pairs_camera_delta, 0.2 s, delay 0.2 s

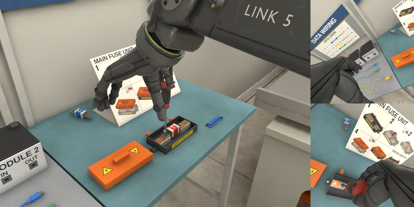R 35 -57 883, 16 97 18, -41 -10 91, 27, tips 12 20 104, 18 59 106, 3 59 105, -10 54 102, -23 56 92. L -34 7 422, 1 86 52, 89 23 -40, 81, tips 13 10 103, 18 -89 104, 3 -90 105, -11 -90 102, -24 -88 86. Base. Camera 648, -1 -86 -51

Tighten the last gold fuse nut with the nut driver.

R: position x=+2 y=+0 z=+1 rotation rx=-0.1 ry=+45.0 rz=+26.4 grip=-15 thumb thumb_x=+3 thumb_y=+15 thumb_z=-3 index index_x=-1 index_y=-13 index_z=-3 middle middle_x=+0 middle_y=-3 middle_z=-1 ring ring_x=+0 ring_y=+1 ring_z=+0 little little_x=+0 little_y=+0 little_z=+0 | L: position x=+0 y=+0 z=+0 | base forward=+0 left=+0 turn_left=+0.0
